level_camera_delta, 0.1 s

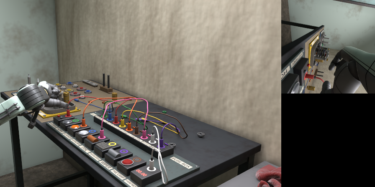R -314 364 1156, 55 42 72, -72 -20 66, 21, tips 22 28 129, 23 84 131, 8 53 89, -13 49 79. Base. Camera 476, 1 27 96, 100 -2 0

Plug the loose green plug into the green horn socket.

R505482502497511515501t500499500i500500500m500500501r500500501 B500500500
